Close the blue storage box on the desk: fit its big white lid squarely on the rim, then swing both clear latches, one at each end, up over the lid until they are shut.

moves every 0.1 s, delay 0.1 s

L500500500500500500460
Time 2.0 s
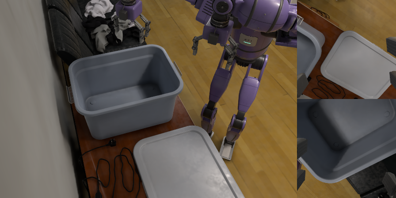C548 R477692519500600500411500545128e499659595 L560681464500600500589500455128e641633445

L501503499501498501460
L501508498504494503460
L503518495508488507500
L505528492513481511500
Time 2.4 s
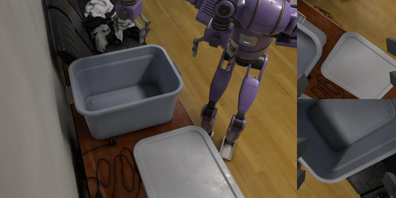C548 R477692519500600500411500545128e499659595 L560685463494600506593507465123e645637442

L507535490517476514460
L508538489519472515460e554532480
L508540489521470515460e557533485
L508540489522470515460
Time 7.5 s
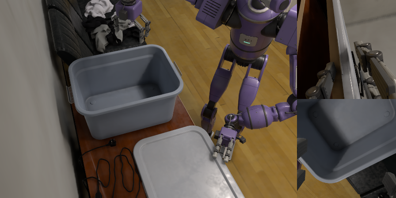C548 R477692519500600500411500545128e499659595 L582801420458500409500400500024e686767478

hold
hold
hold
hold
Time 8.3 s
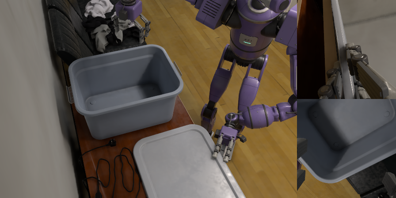C548 R477692519500600500411500545128e499659595 L582795420458498409503400501013e687766476

L500453499498499507500e508493493
L499447500498500507500e508493492
L499446499498500507500e507493491
L499443496497501509500e505491489
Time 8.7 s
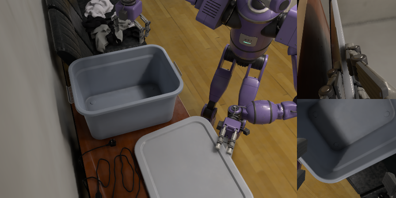C548 R477692519500600500411500545128e499659595 L582773420458493409511401502011e691762472

L499444492496502509500e505488486
L498444488496504508500e506484482
L499446483496505507500e508480479
L499448480497506506500e509477477
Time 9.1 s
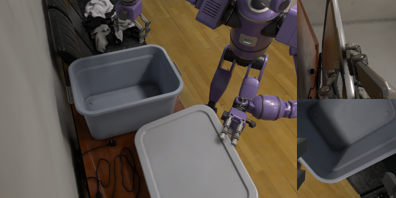C548 R477692519500600500411500545128e499659595 L582749415453488412520402503012e695754463

L499450478498506505500e509474477
L499449478498506505500e509472478
L499449478497507505500e509471479
L497450479497507505500e508470480
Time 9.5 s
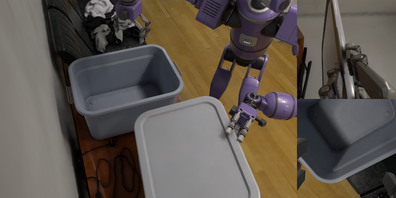C548 R477692519500600500411500545128e499659595 L581727405444485419524403502012e700740452

L493450481498508505500e505470481
L487450486499511505500e502471483
L477461498499514505500e497479487
L468471509499516505500e488489489
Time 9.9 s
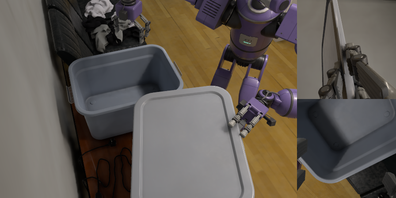C548 R477691519500600500411500545128e499659595 L575707400430482431528404497012e702725444

L460486520499517504500e482501492
L456497527500517503500e477508494
L455502531500517502500
L455504532500517502500
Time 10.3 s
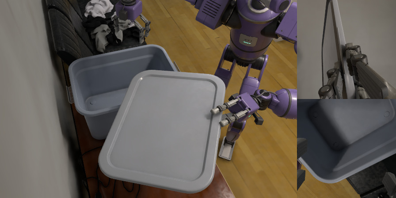C548 R477692519500600500411500545128e499659595 L556703410414481453527404490012e693724440

L455506533501517503500
L455506533501517503500
L455505534501517502500
L455506534501516502500
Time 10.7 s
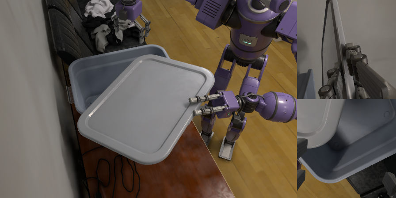C548 R477692519500600500411500545128e499659595 L536706425404480479524404482012e679729439

L454505533502516502500
L454506533502517502500
L455506533502517502500
L455506534502516502500
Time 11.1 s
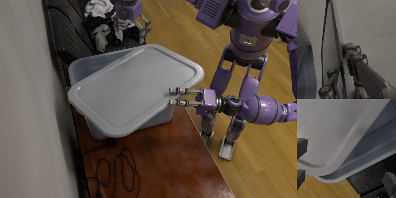C548 R477692519500600500411500545128e499659595 L516708439402480507518405476012e660734441

L455505534502515502500
L456505533502515502500e446511521
L461505529502514501500e450507521
L467504524503511501500e457501518
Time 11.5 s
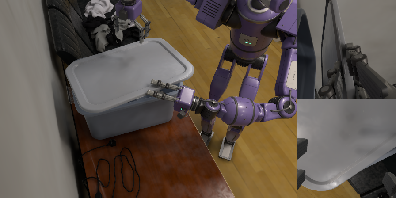C548 R477692519500600500411500545128e499659595 L498710453408480533511405472012e637735448

L477502517502507501500e470500514
L487500510502504501500e482501510
L495500504e493502506
L499500501e498503504
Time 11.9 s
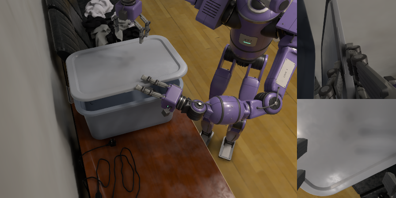C548 R477692519500600500411500545128e499659595 L490711458411480540509405471012e628734451

hold
L500499501503500502500
L500499500
hold
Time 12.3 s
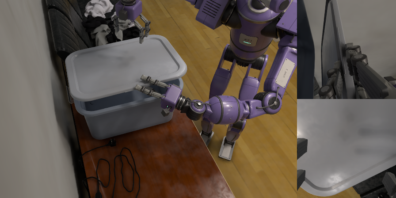C548 R477692519500600500411500545128e499659595 L490711459411479540510405470012e627735452

L501499500503500501500
hold
L500502501
L500507500502500502500
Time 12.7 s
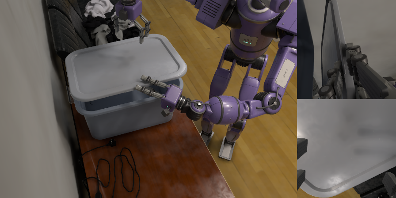C548 R477692519500600500411500545128e499659595 L490712459411478540509405470012e628735452

L499514500503500503500
L499522500
L499524501503500502500
L500521500503499502500
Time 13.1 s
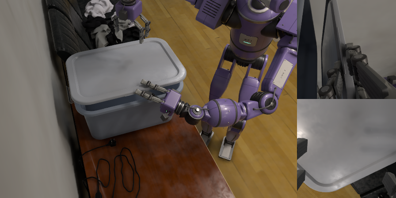C548 R477692519500600500411500545128e499659595 L490721459411476540511406469012e626740457

L500514500
L500511500
L500506501502501501500
hold
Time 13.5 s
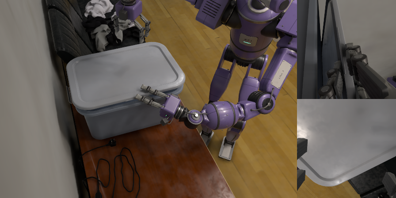C548 R477692519500600500411500545128e499659595 L490726459411475539512406468012e625743460

hold
hold
hold
R499504498 L501499500497500499516
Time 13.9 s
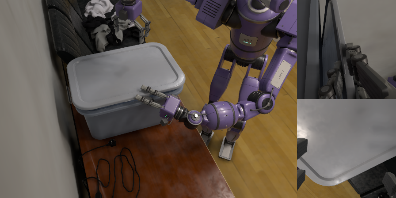C548 R477692519500600500411500545128e499659595 L490726459411476539512406468012e625742460

R498509495500501500500 L500499500493500498500
R497513493 L500498500491500497500
R496515493500501500500 L501499501488500495500
R496517492500502500500 L501499501485500494500
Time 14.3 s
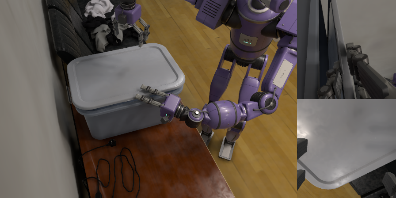C548 R476697516500600500411500546128e499659594 L490726459410487542506402484027e627737453

R496518491 L501498501484500494500
R495518491500501500500 L501499500488500496500
R495517491 L501499498492500497500
R495518491499502500500 L502502494
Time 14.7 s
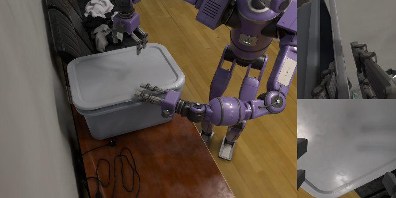C548 R474705512500600501412500548128e498659591 L490726459410502543499400502029e629728447

R495518491 L503502491
R496518491500501500500 L504505488500500500500
R496517491500501501500 L504505486
R496517491500502501500 L504509487
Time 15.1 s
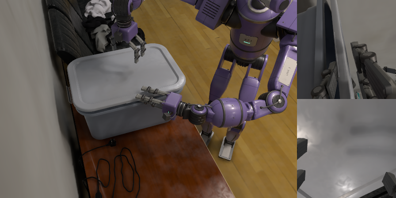C548 R471713508500600500413500550128e498659588 L492728454410502543499400503029e630728446

R496518491 L503510491
R495518491499501500500 L502512495
R495517491499502500500 L501513498
R496516491 L501513498
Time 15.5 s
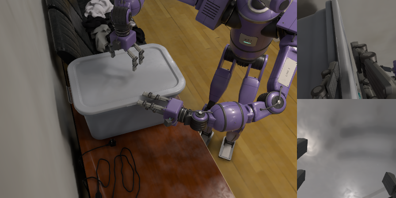C548 R469721504500600500415500552128e497659584 L493733451410502543499400503029e630731448

R497516492500501500500 L502512496
R497513493 L503509491
R497510494500501500500 L503504490
L502501493
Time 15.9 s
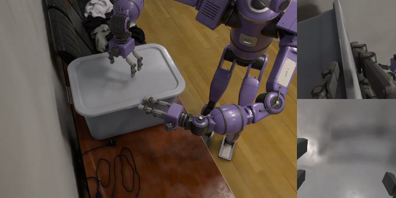C548 R468727501501600501416500554128e496659580 L494737448410502543499400503028e629732449

R499502500
hold
hold
R501508499
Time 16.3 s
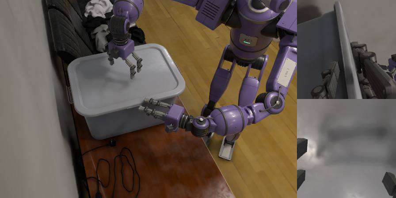C548 R468728501500600500416500554128e496659580 L494737448410502543499400503028e629732449

R502517499 L500501500
R502521499
R501519499
R498514501e501498498
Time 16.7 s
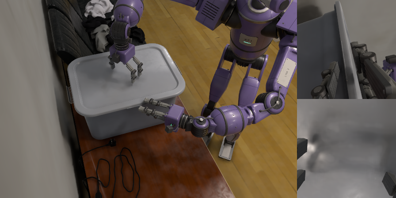C548 R468736500500600501416500554128e496660578 L494737448410502543499400503028e629732449

R496510504e501497501
R497507502e501498501
R499511502
R500515501
